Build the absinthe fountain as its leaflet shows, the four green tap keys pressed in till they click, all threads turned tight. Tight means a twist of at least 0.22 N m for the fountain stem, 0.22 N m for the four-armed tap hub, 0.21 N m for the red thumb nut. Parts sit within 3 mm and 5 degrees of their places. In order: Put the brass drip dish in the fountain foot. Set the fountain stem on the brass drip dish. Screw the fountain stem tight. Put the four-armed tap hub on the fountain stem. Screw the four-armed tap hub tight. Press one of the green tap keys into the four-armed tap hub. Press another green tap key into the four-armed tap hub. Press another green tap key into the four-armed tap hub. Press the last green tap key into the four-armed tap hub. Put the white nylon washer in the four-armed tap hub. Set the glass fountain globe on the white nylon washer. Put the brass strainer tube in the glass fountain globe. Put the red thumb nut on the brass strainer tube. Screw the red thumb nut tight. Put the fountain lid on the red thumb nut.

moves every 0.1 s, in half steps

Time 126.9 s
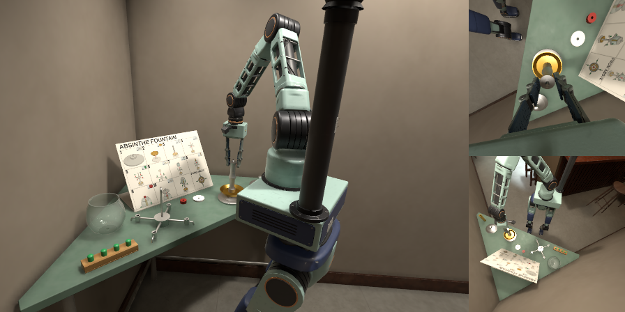C520 R506618545500600500404500529032e537483495

R500500500500500500464
hold
hold
R502500500500524500500
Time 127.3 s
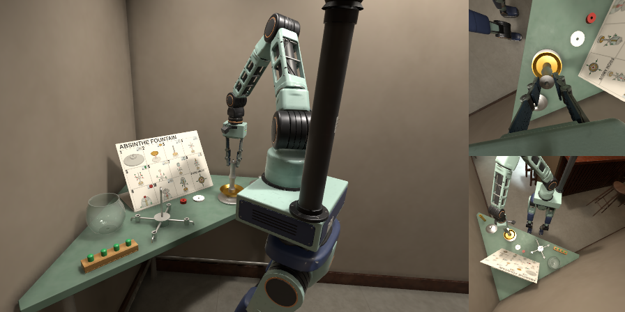C520 R506618545500600500404500529032e537483495

R502500500500566500500
R502500500500594500500
R502500500500604500500
R502500500502606500500
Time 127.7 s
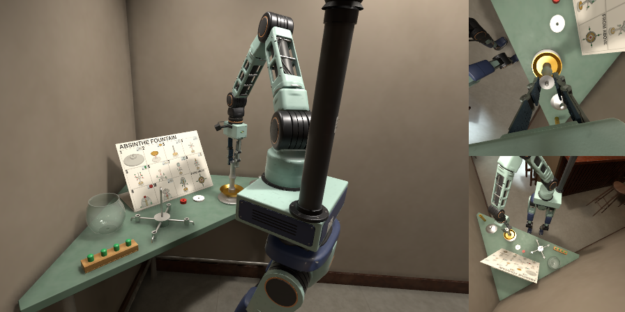C520 R506618545500600499447500585032e532482493

R502500500502604500500
R502500500500604500500
R502500500500606500500
R502500500502606500500
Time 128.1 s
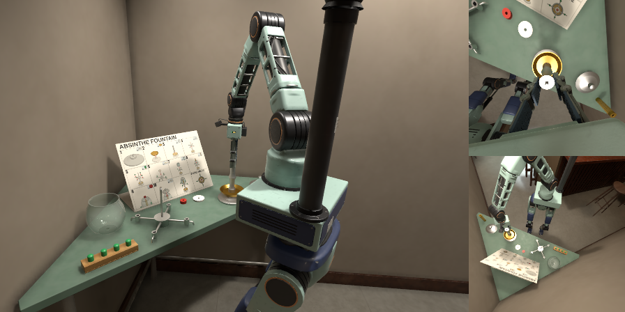C520 R506618545500600500513501599032e525481491

R502500500500606500500
R500500500500606500500
R500500500500606500500
R500500500500606500500e456506484
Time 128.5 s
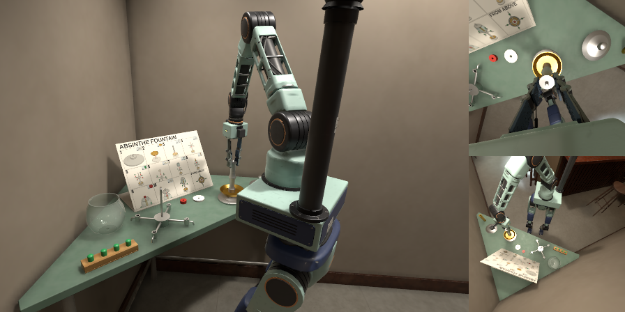C520 R506618545500600500585500552032e517482488

R500500500500606500500
R500500500500606500500
R500500500500604500500
R500500500500604500500
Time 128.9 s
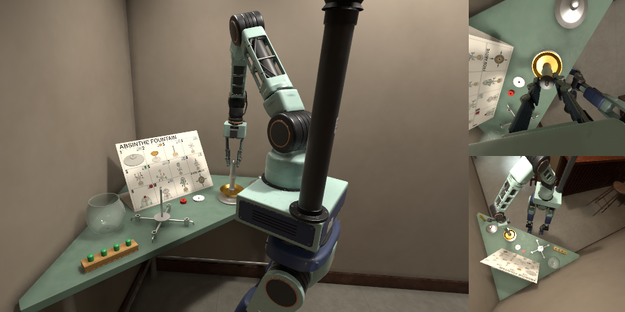C520 R506618545500600500597500475032e509483485

R500500500500604500500
R500500500500604500500
R500500500500606500500
R500500500500604500500
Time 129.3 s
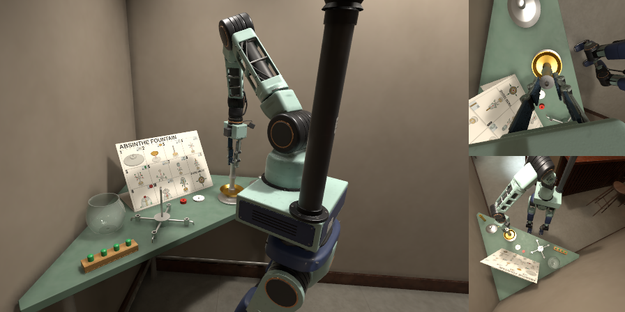C520 R506618545500600500560500420032e501486483

R500500500500606500500
R500500500500604500500
R500498500500604500500
R500498500500604500500
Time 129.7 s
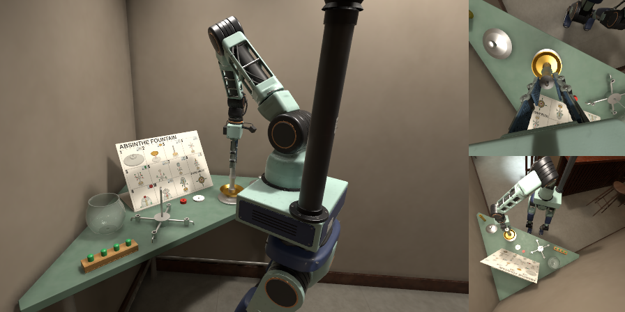C520 R506618545500600500475500403032e493489481

R500498500500604500500
R498498500500582500500
R498498500500540500500
hold
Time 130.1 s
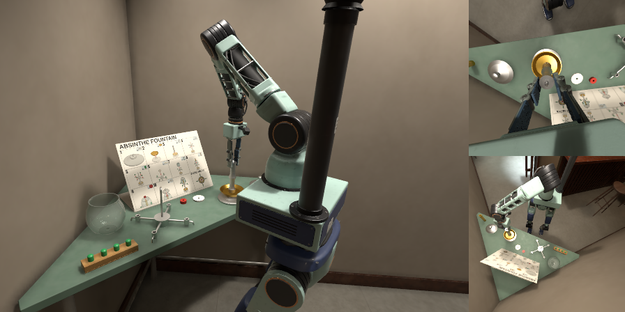C520 R506618545500600500434500425032e488493479

hold
R498498500500500500514
hold
hold
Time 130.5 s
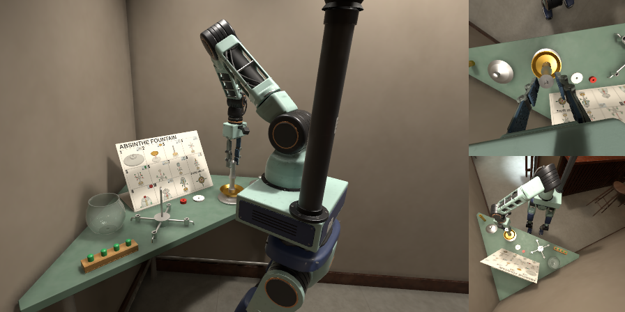C520 R506618545500600500433500425046e488493479

hold
R502502500500492500500
R502502500500456498500
R502500500500416498500
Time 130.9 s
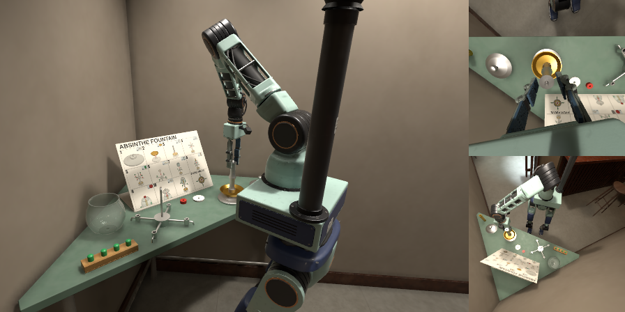C520 R506618545501600500452500412046e489492479

R500500500500398500500
R500498500500394500500
R502500500500394500500
R502500500500396500500
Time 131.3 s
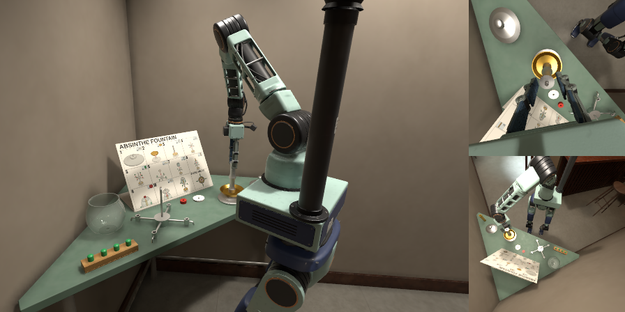C520 R506618545500600500528500404046e497487482

R500500500500396500500
R500500498500394500500
R500500500500394500500
R502500500500398500500e526490511
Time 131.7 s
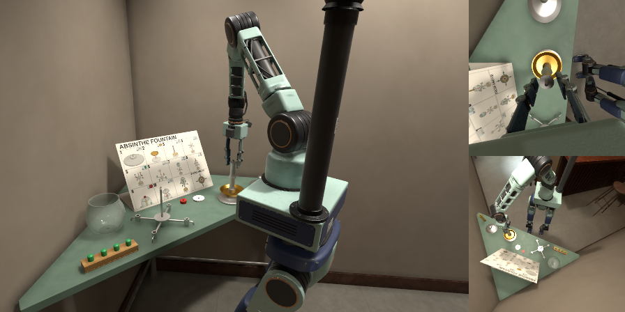C520 R506618545500600500583500444046e505484484

R500498502500396500500
R500500500500396498500
R502500500500396498500
R500500500500394500500
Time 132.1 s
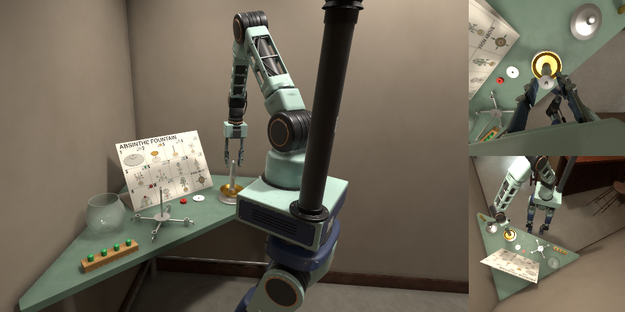C520 R506618545500600500596500529046e511482487

R500500500500396500500
R500500500500396500500
R500500498500398500500
R502500500500396500500
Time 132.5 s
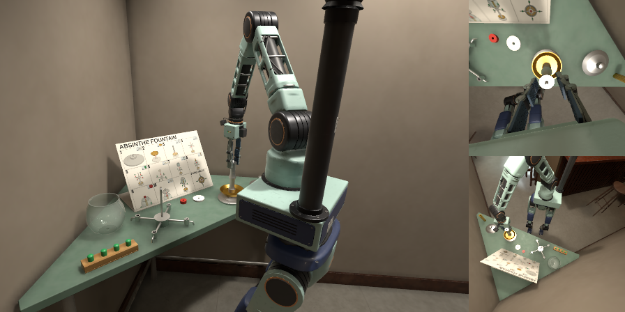C520 R506618545500600500546500589046e519481489

R502500500500396500500
R500500500500396500500
R500500500500396498500
R500500500500396498500
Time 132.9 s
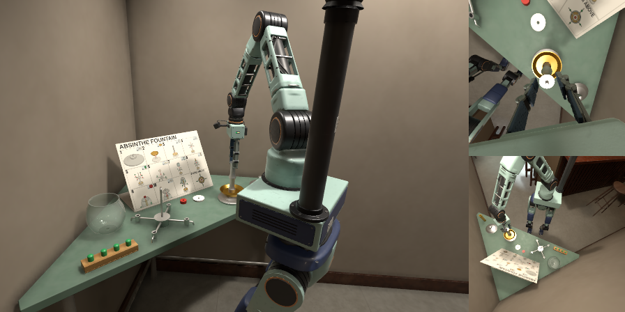C520 R506618545501600500469500595046e527481491

R500500500500396500500
R502502500500398500500
R502502500500398500500
R500500500498404500500
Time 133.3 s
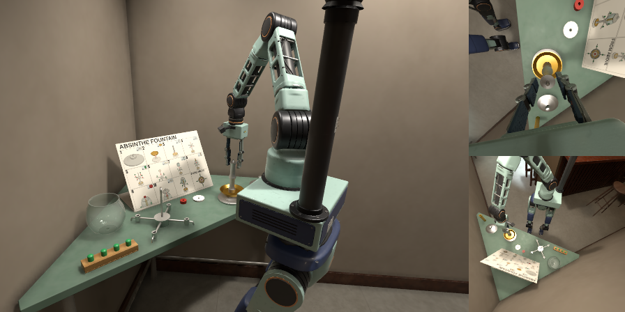C520 R506618545500600500416500554046e535482494

R500498500500440500500
R500500500500480500500
hold
R500500500500502500460
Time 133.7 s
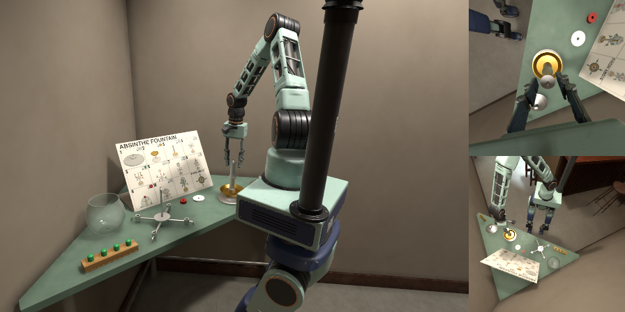C520 R506618545500600500404500529046e537483495

R500500500500502500460
R500500500500500500460
R500500500500500500464
hold
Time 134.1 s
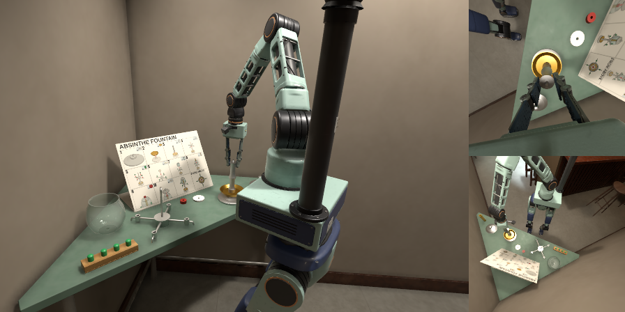C520 R506618545500600500404500529032e537483495

hold
R504500497500508500500
R504500497500544500500
R504500497500582500500
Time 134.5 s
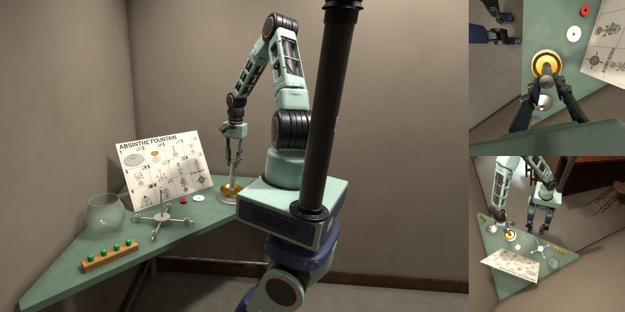C520 R506618545500600500409500542032e536483494

R504500497500602500500
R504500497500608500500
R502500500500608500500
R502500500500606500500
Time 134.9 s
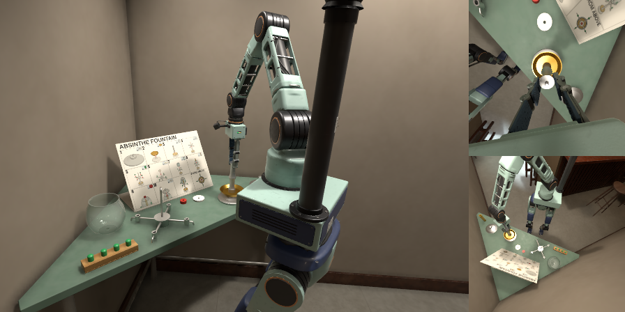C520 R506618545500600500474500596032e529482492

R502500500500604500500
R502500500500606500500
R502500500500606500500
R502500500500604500500
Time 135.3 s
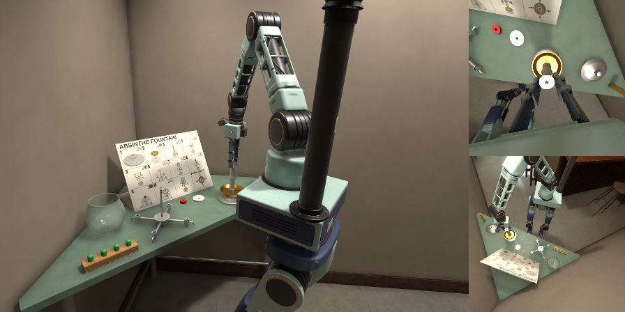C520 R506618545500600500550500586032e522481490

R502500500500606500500
R502500500500606500500
R502500500500604500500
R502500500500604500500
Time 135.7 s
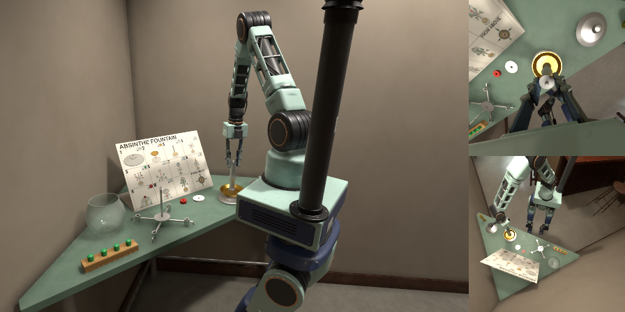C520 R506618545500600500597500524032e514482487

R502500500500606500500e459510485
R502500500500604500500
R502500500500604500500
R502500500500606500500
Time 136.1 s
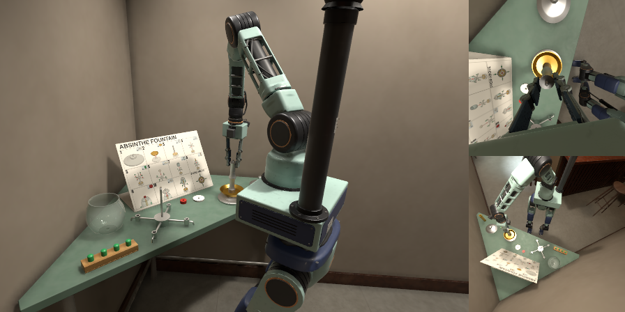C520 R506618545500600500586500449032e506484485

R502500500500604500500
R502500500500604502500
R502500500500602500500
R502500500500604500500
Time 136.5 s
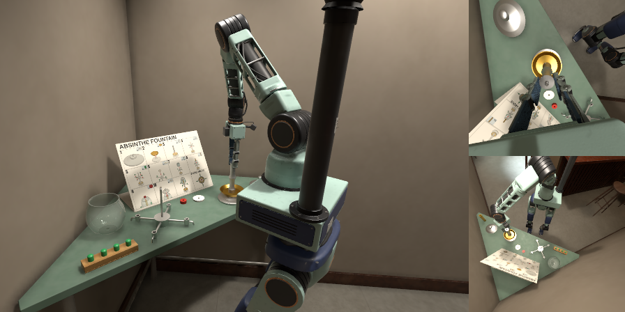C520 R506618545500600500524500403032e498487482

R502500500500604500500
R502500500500604500500
R502500500500604500500
R500500500500596500500
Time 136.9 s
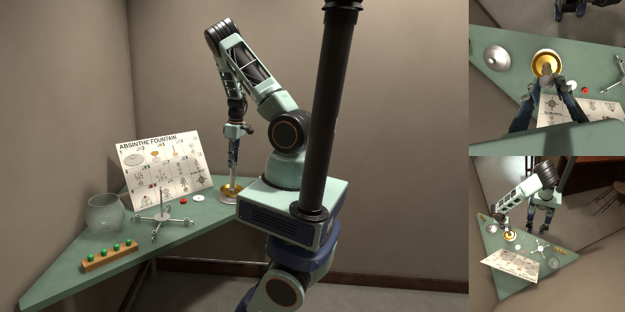C520 R506618545499600500448500414032e491491480

R500500500500560498500
R500500498500522498500
hold
R500500500500500500500
hold
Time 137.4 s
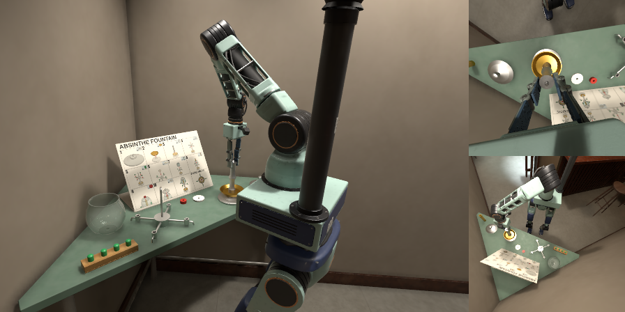C520 R506618545500600500434500425032e488493479

R500500500500500500514
hold
hold
hold
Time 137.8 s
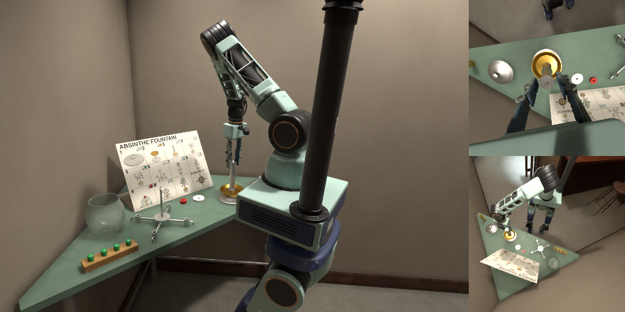C520 R506618545500600500434500425046e488493479

R500500500500492500500
R500500500500456500500
R500500500500418500500e521484506
R502498500500400500500
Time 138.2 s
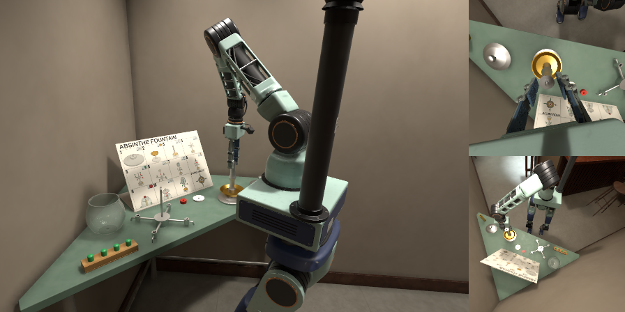C520 R506618545500600500470500405046e491491480

R500498500500396500500
R502500500500396500500
R502500500500394500500
R500500500500394500500
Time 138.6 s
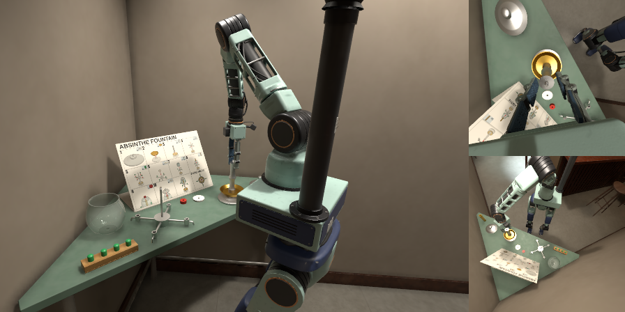C520 R506618545500600500538500407046e498487483

R500500500500396500500
R500500500500396500500
R500500500500394500500
R500500500500394500500
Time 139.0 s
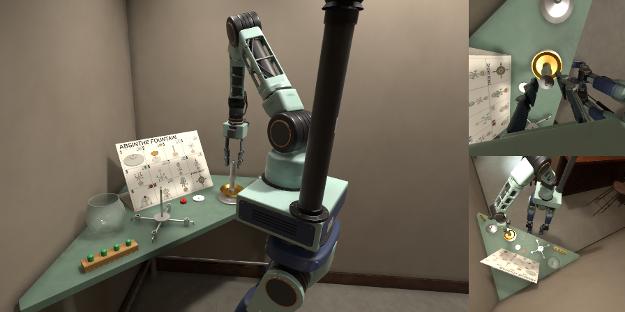C520 R506618545500600500596500472046e506484485

R500500500500396500500
R502500500500396500500
R502500500500396500500
R500498500500398500500
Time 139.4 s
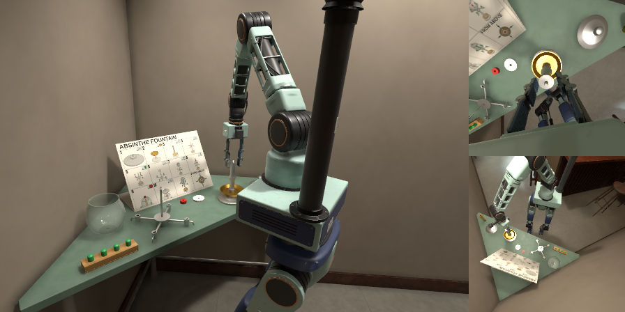C520 R506618545500600500592500539046e514482488

R500498500500398500500
R500500500500396500500
R500502500500396500500
R500500500500394500500
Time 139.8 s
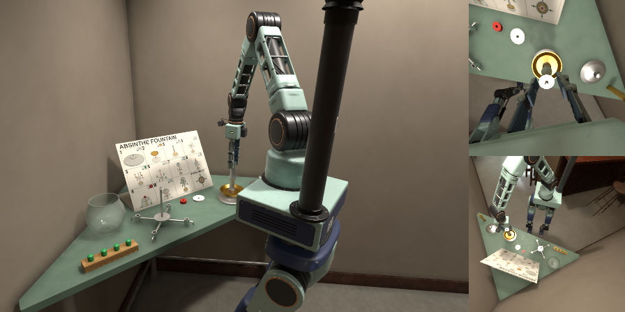C520 R506618545500600500528500596046e522482490

R500500500500396500500
R502500500500396500500
R502502500500396500500
R500500500500394500500
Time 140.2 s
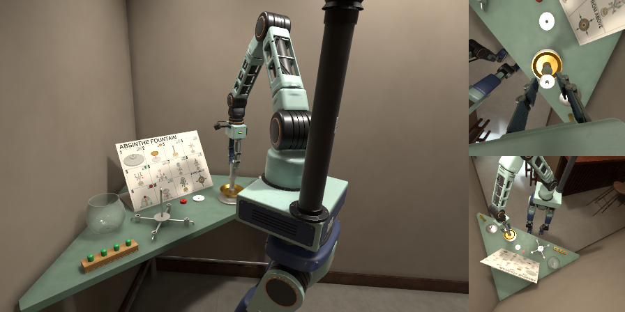C520 R506618545500600500451500587046e529482492

R500500500500396500500
R500500500500398500500
R500500500500402500500
R500500500500442500500
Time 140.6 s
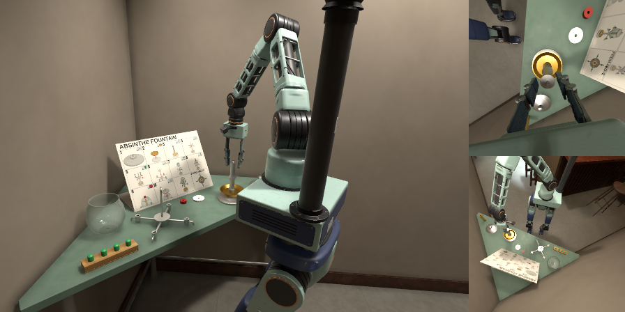C520 R506618545500600500406500533046e537483495

R500500500500480500500
hold
R500500500500500500460
R502502500500502500460
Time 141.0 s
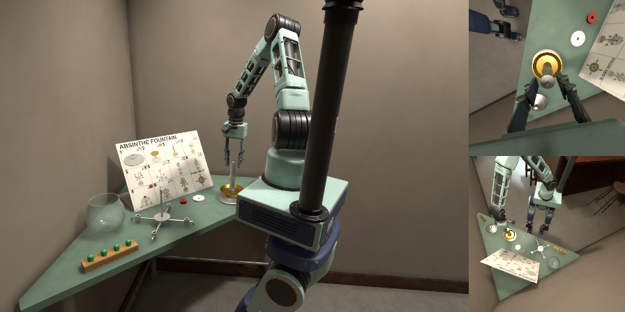C520 R506618545500600500404500529043e538483495

R500502500500502500460
R500500500500500500462
hold
hold
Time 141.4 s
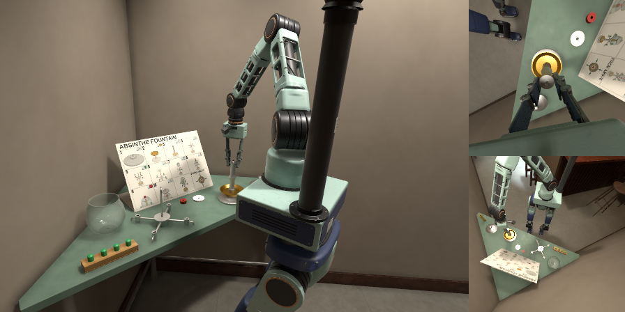C520 R506618545500600500404500529032e538483495

R504500497500508500500
R504500497500544500500
R504500497500582500500
R504500497500598500500
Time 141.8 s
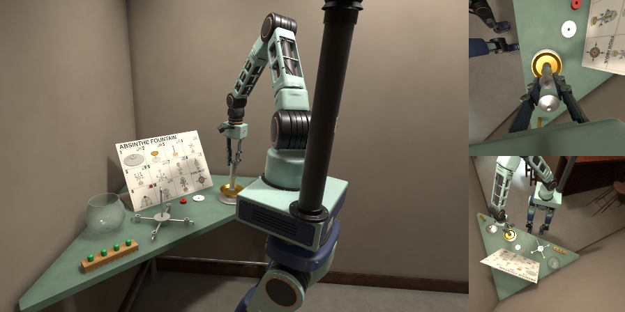C520 R506618545500600500423500564032e535483494

R502500498500602500500
R502500498500604500500e459494485
R502500500500604500500
R502500500500604500500
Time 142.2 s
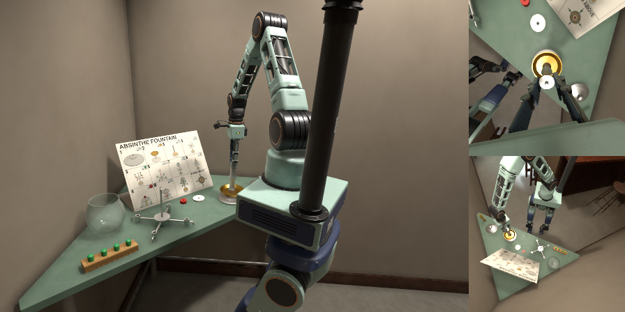C520 R506618545500600500490500600032e527482492

R502500500500604500500
R502500500500600500500
R502500500500600500500
R502500500500600500500
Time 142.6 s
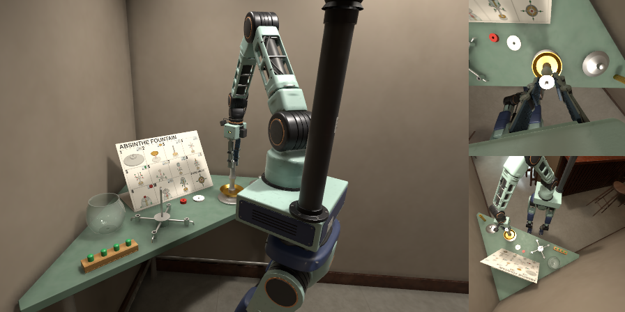C520 R506618545500600500553500585032e520482489

R502500500500604500500
R502500500500600500500
R502500500498600500500
R502498500498602500500
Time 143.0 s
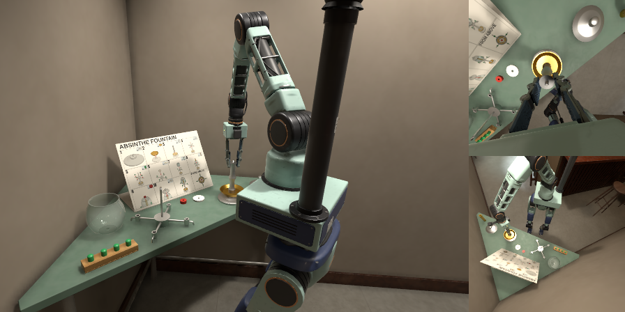C520 R506618545500600500599500514032e512482487

R502498500500602500500
R502498500500602500500
R502498500500602500500
R502498500500602500500
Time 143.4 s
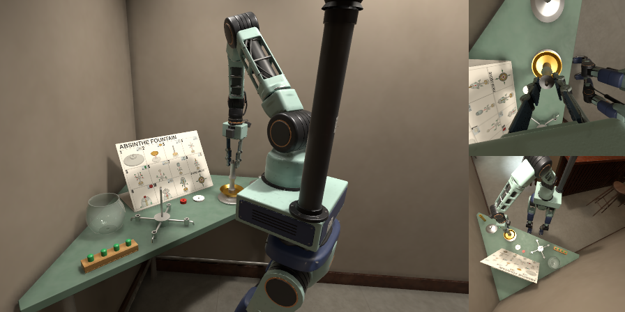C520 R506618545500600500581500441032e505484485

R502498500500600500500
R502498500500600500500
R502498500502602500500
R502498500502602500500
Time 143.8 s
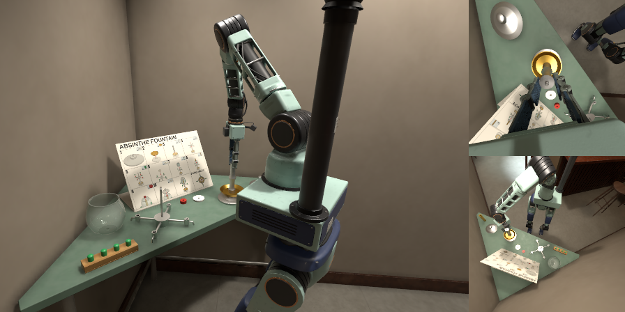C520 R506619545500600499518499402032e498487483

R502498500500598500500e461520485
R502498500500580500500
R502498500500560500500
R502498500500550500500
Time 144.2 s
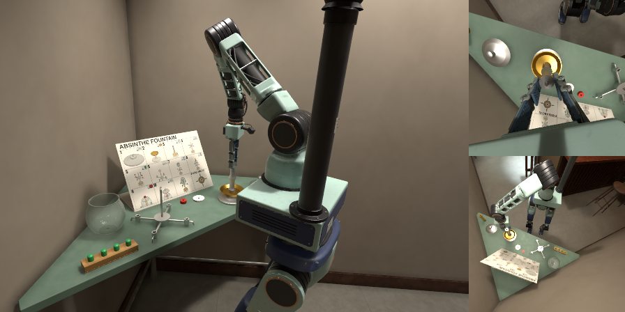C520 R506619545500600500464500407032e491491480

R502498500500548500500
R500498500500550500500
R498498500500546500500
R500498500500530500500
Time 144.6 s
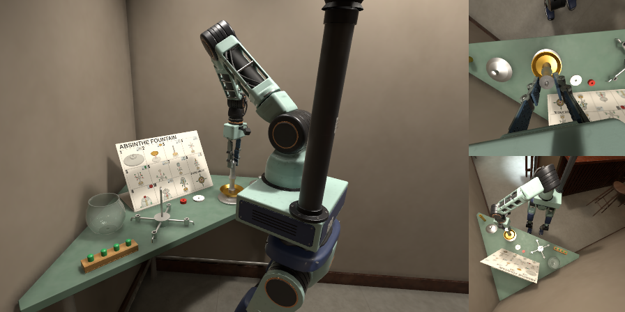C520 R506619545500600500436500423032e488493479

hold
hold
R500498500500504500518
hold
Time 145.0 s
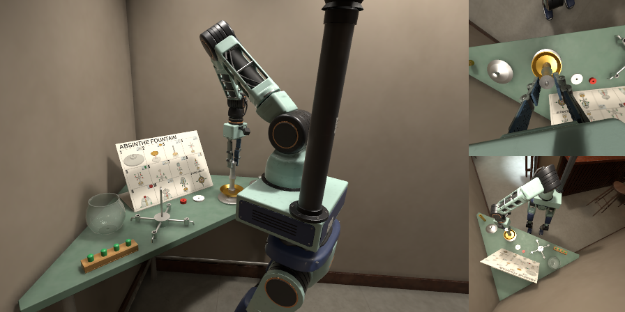C520 R506618545500600500434500425037e488493479

hold
hold
R500496500
R500466498
